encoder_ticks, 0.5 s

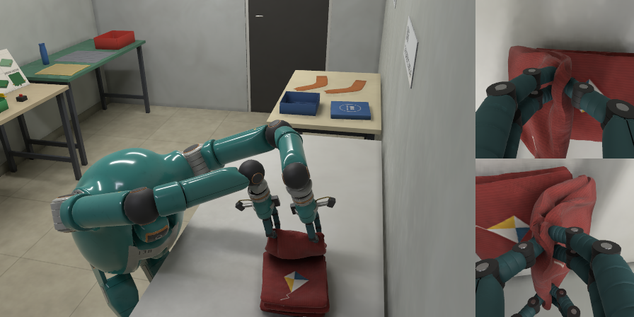R joints 142 19 -83 64 -65 74 124, 493 214 189, 6 31 -95, -66 72 20, 1, tips 0 -17 144, 12 1 145, -12 2 146. L joints 139 66 -97 83 -82 99 -8, 593 285 188, 8 31 -95, 65 -73 -19, 2, tips 0 15 145, 12 -5 147, -12 -3 148. Torso joints 360. Base. Camera 1250 -557 997, -68 57 -46, 66 75 -4
3665,2270,1104,2779,1309,2889,3460,1,0,-17,144,12,1,145,-12,2,146,3631,2804,939,2990,1112,3176,1956,2,0,15,145,12,-5,147,-12,-3,148,360,0,0,2048

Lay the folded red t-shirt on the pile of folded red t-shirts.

3627,2292,1109,2780,1317,2880,3425,0,0,5,133,12,-17,135,-12,-17,136,3609,2744,932,2926,1112,3182,1942,0,0,-12,131,12,16,136,-12,20,135,360,0,0,2048
